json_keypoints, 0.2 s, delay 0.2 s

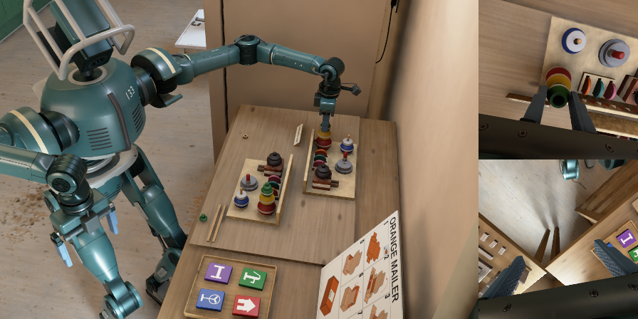R 392 -278 261, 0 0 -100, 0 100 0, 110. L 426 588 123, 0 0 -100, 50 -86 0, 34. Base. Camera 1112 -556 1088, -52 55 -65, 74 68 -2
{"right": {"points": [391.8, -277.7, 381.4, 391.8, -342.7, 261.4, 391.8, -212.7, 261.5]}, "left": {"points": [426.3, 588.0, 242.7, 439.6, 564.2, 122.7, 412.3, 611.0, 122.6]}, "base": [0.0, 0.0, 0.000]}

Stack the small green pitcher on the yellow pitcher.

{"right": {"points": [391.8, -277.8, 381.4, 391.8, -342.7, 261.3, 391.8, -212.7, 261.4]}, "left": {"points": [427.1, 588.1, 239.4, 439.1, 566.1, 119.5, 414.0, 608.7, 119.3]}}
